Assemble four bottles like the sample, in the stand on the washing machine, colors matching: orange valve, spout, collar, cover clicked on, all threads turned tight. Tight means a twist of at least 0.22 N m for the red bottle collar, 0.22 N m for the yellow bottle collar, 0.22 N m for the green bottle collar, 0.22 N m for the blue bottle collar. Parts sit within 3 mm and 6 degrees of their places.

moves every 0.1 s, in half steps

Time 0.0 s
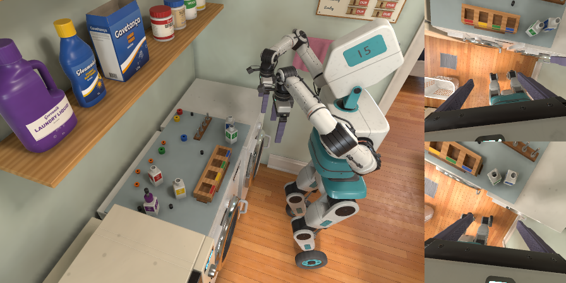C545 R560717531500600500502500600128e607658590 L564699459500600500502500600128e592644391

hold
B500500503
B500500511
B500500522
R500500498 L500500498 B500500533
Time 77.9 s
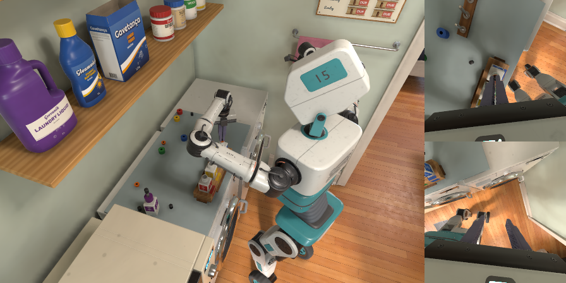C545 R602711531500600500574500567062e669675542 L507746493500600500598500518005e484679422

L499542498
L497546499
L497542499
hold
hold
L497520499
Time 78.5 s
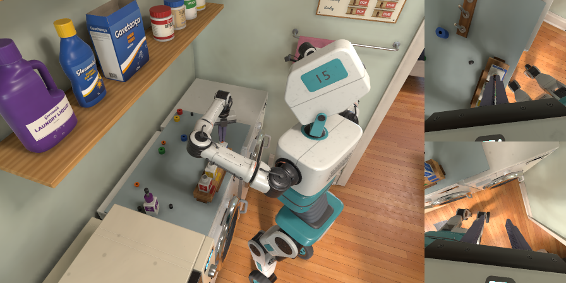C545 R602711531500600500574500567062e669675542 L507746493500600501598500518005e483680422

L497498497499500498540
L487480494502496499540
L470468487503492501540
L443480475505482503540
L414500466507474502540e478504434
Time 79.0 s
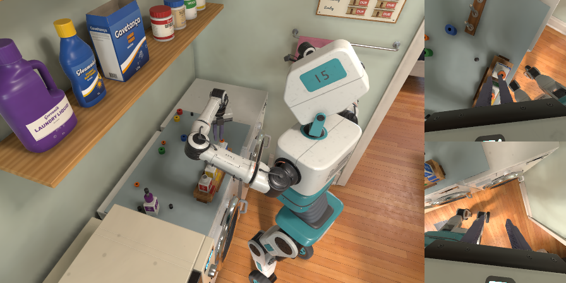C545 R602711531500600500574500567062e669675542 L500742490499600502597500525028e481679416

L399514458507470502500e479506425
L396520455508468504500e481514426
L396522455508468506500
L395526453508468506500
L395528453506468506500
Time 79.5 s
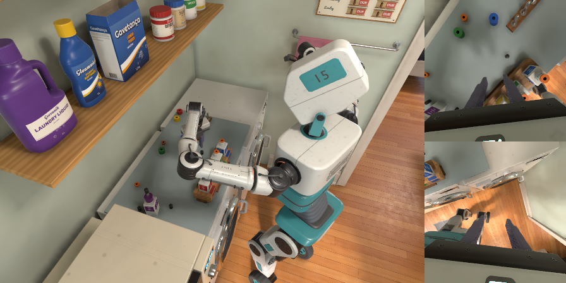C545 R601711531500600500574500567062e669675542 L471747478495599509585500553046e476683396

L396530455506468506500
L397530457506468506500
L396530455506468506500
L395530453506468506500e500512470
L397532452505468509500e501512477
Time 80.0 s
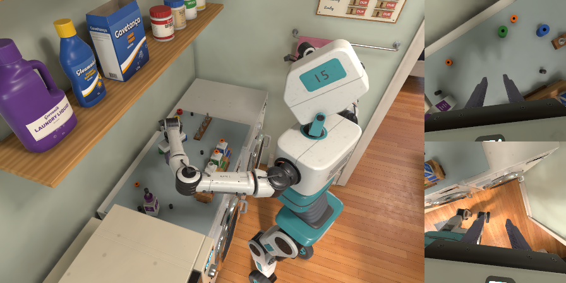C545 R601711531500600500574500567062e669675542 L442756465487598512564499577046e476689386

L396530455505468509500e500512487
L396532455505468509500
L395532453503468509500
L398532454503470509500
L408528459503472508500
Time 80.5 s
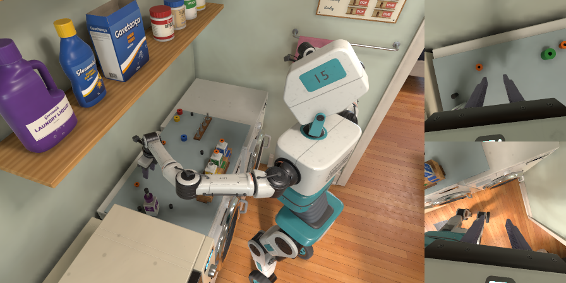C545 R601711531500600500574500567062e669675542 L413765452476596510538500592046e475693386

L421524466503476508500
L443518475501482508500
L463510485500488506500
L481504494
hold
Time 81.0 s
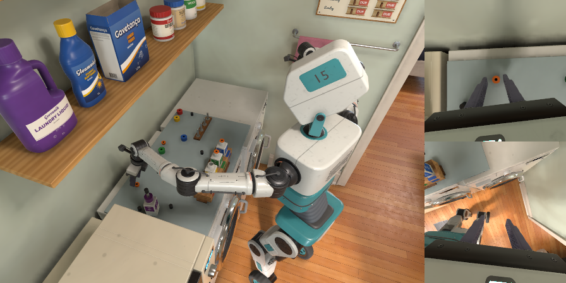C545 R601711531500600500574500567062e669675542 L399769445470595507524500597046e475696391

L501500502500500500500
hold
hold
L501514502
L501528502
L500534500
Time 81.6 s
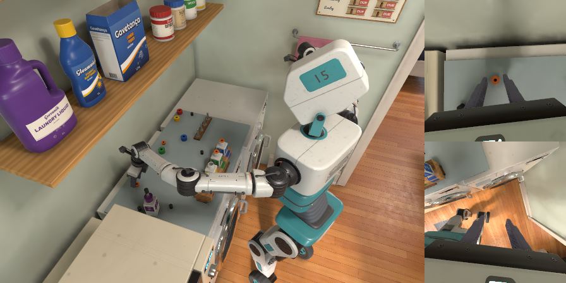C545 R601711531500600500574500567062e669675542 L399773446470595507524500597046e475698391

L500530500
L500524500
L500516500
L500508500
hold
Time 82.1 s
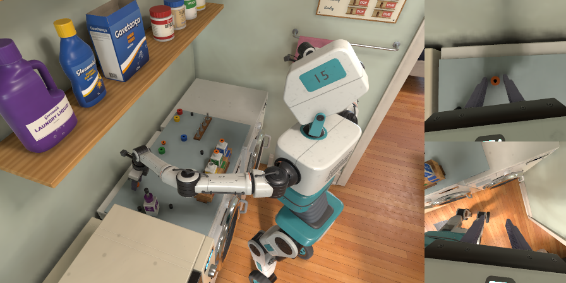C545 R601711531500600500574500567062e669675542 L399778446470595507524500597046e475700392

hold
L502500499500500500460
L502500499500500500460
L500500500500500500460
L498500501500500500460
L500500500500500500475
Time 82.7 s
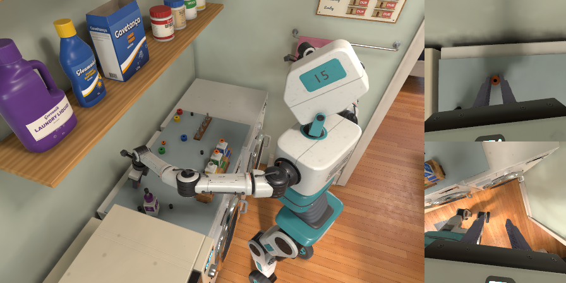C545 R601711531500600500574500567062e669675542 L399778446470595507524500597024e475700392

hold
L500500500
hold
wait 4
L509478501500502500500
L524454502500504500500
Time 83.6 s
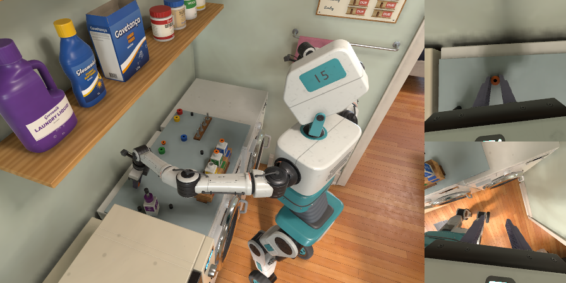C545 R601711531500600500574500567062e669675542 L400776446470595507524500597024e475699391

L554440505500506500500
L585438509500510500500
L604440509499514498500e513468432
L611446511499514498500
L614452512499514498500
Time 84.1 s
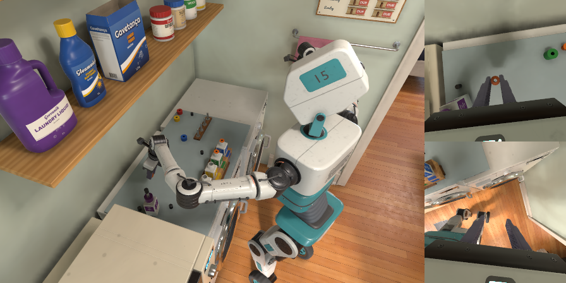C545 R601711531500600500574500567062e669675542 L423760448470595511534500594024e477691374

L616454511499514496500
L618456511499514496500
L618460511499516498500
L620464512499516498500
L620466512499516496500e503482497
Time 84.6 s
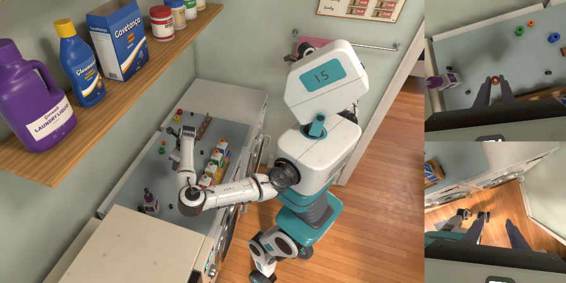C545 R601711531500600500574500567062e669675542 L455748451471595515547501588024e480689366

L620470512499516496500e501478504
L622476511499516498500
L616484511499514498500
L601492512499512496500
L575500508499510496500
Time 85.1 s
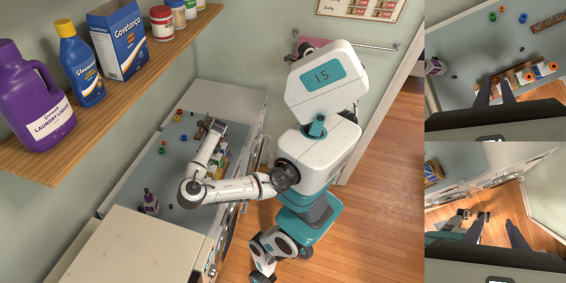C545 R602711531500600500574500567062e669675542 L486742454474595518559501581024e479684371

L548506505499508498500
L524506502
L507504502
hold
hold
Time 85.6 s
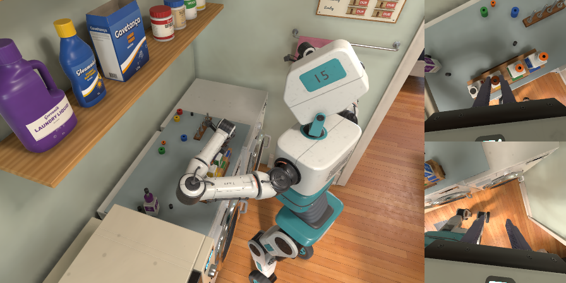C545 R601711531500600500574500567062e669675542 L493743454475595519561500579024e479683373

L500512500
L500522500
L500524500
L500518500
L500510500
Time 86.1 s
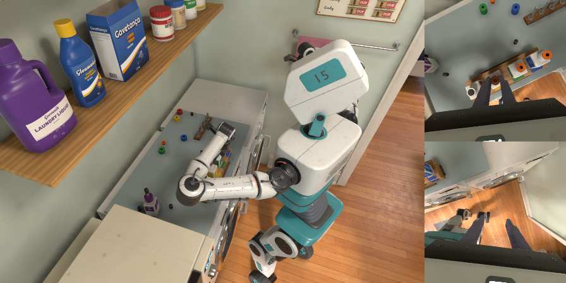C545 R602711531500600500574500567062e669675542 L493747454475595519561500579024e478684373

hold
hold
L500504500
L500502500499500498512
hold
hold
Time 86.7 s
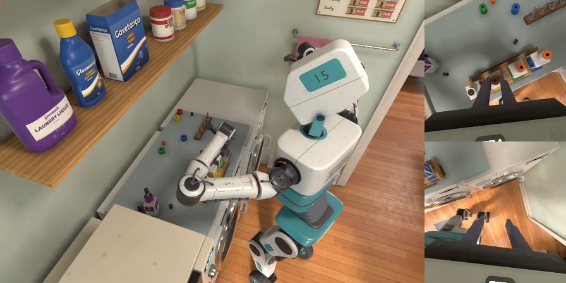C545 R602711531500600500574500567062e669675542 L493747454475595519561500579024e478685373

hold
hold
L498502501
L498500501
L498492501
L498484501
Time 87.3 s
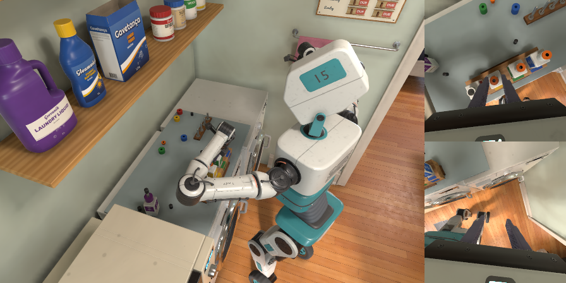C545 R601711531500600500574500567062e669675542 L493747454476595518561500579036e478684373

L500482500e503486497
L502486499500500500471
L500490500496500495500
L500494500492500488500
L500496500487500481500
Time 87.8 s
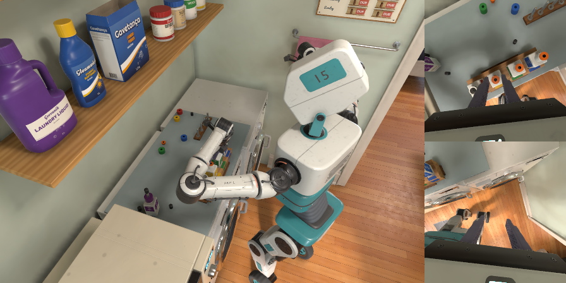C545 R601711531500600500574500567062e669675542 L493743454478596517561500579036e479682374

L502498499482500479500
L501502497482500479500
L502506499485500480500
L501508497489500487500
L499508498495500491500
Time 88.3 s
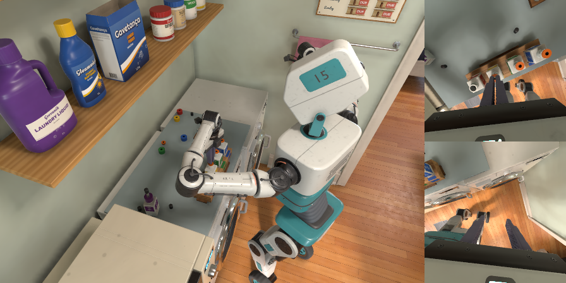C545 R601711531500600500574500567062e669675542 L493743454498600501561500579005e478682380

L500510500
L500514500
L500518500
L500520500
L500520500498500501500
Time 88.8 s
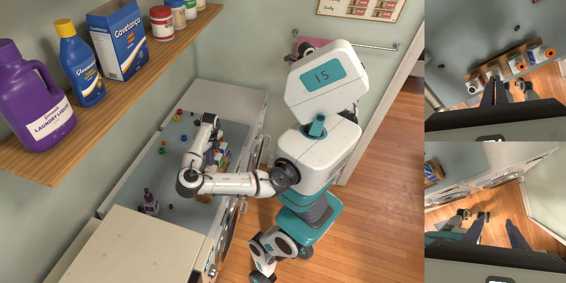C545 R602711531500600500574500567062e669675542 L493746454500600501562499579005e477683380

L500528500
L500534500
L499540498
L499542498
hold
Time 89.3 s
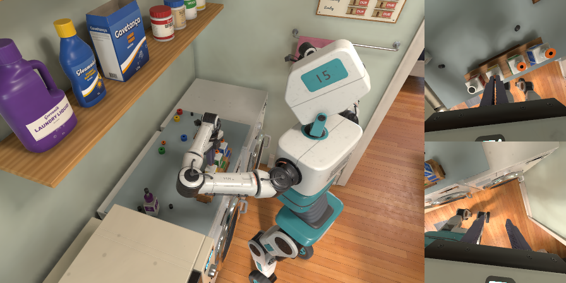C545 R602711531500600500574500567062e669675542 L493746454499600500561500579005e477683381

hold
L499514498499500498540
L501484496499500498540e504486492
L506446479499506498540
L516414459502512499540
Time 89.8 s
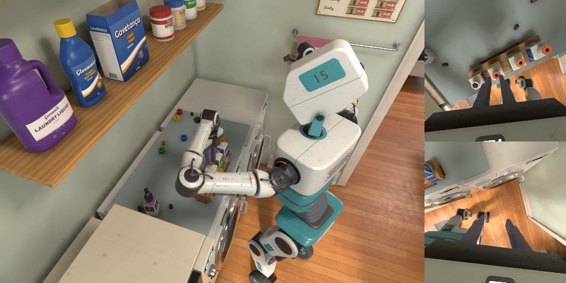C545 R601711531500600500574500567062e669675542 L494739451500600500564500577035e478681379

L522416440501516502536
L521434432500518500500
L517460444499516498500
L512484462498512501500
L508496480498506501500
